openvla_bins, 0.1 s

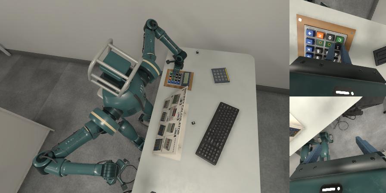R -132 422 874, 12 46 88, -60 74 -30, 110. L 250 -205 1319, -8 41 91, 25 -87 42, 19. Base. Camera 1134, -12 -45 -88

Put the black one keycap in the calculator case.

128 128 128 128 128 128 255 128 128 128 128 128 128 80 128 128 128
